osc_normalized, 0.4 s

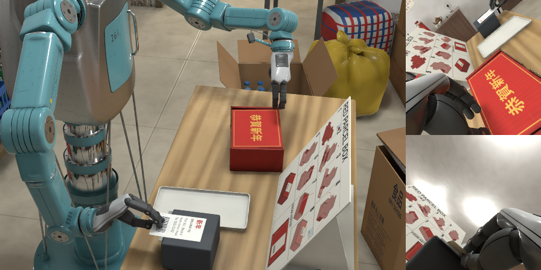R 351 -465 80, 94 -1 -34, 34 0 94, 0, tips 15 40 124, 21 51 125, 4 52 126. L 563 46 123, -1 2 -100, -22 98 2, 25, tips 15 -27 124, 21 -67 125, 4 -67 125. Base. Camera 660 -1488 1020, -16 82 -55, 98 19 0

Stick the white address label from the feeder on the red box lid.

[-0.011, 0.001, 0.007, 0.000, 0.000, 0.000, 1.00, 0.000, 0.000, 0.000, 0.000, 0.000, 0.000, 0.000, 0.000, 0.000, 0.000, 0.000, 0.000, 0.000, 0.000, 0.000, 0.46, 0.000, 0.000, 0.000, 0.000, 0.000, 0.000, 0.000, 0.000, 0.000, 0.000, 0.000, 0.000]
